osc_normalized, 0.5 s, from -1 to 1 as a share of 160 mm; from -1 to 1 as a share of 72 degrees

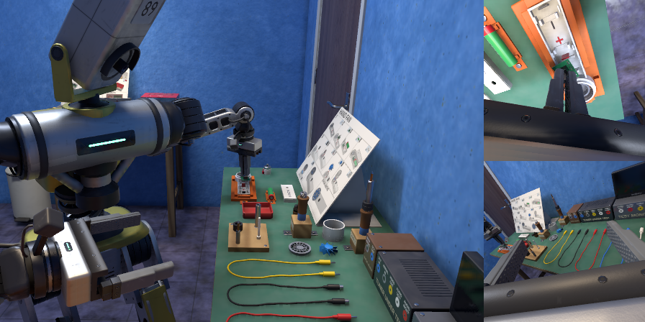R 386 -70 260, 12 99 -7, 97 -13 -19, 110. L -108 566 70, -2 10 -99, -97 -24 0, 4. Base. Camera 855 -312 570, -70 63 -33, 66 75 2

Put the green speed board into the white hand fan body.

[0.000, 0.000, 0.000, 0.000, 0.000, 0.000, -1.00, -0.032, -0.001, -0.016, -0.001, -0.003, -0.014, 1.00, 0.000, 0.000, 0.000]
